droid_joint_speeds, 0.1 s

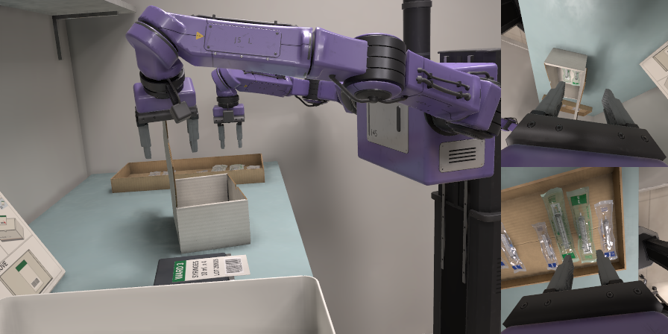R joints 159 92 33 109 -45 -131 -11, 413 -477 114, -2 -8 -100, -97 25 -1, 44. L joints 113 24 70 38 0 -116 -36, 647 190 241, -4 -50 -86, 100 -2 -3, 70. Torso joints 693. Base. Camera 706 1081 391, -21 -95 -22, -97 23 -7

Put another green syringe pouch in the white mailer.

[-0.27, 0.23, 0.27, -0.14, -0.23, 0.00, -0.33, 0.54, 0.00, 0.00, 0.00, 0.00, 0.00, 0.00, 0.00, 0.25, 0.001, 0.000, 0.000, 0.00]
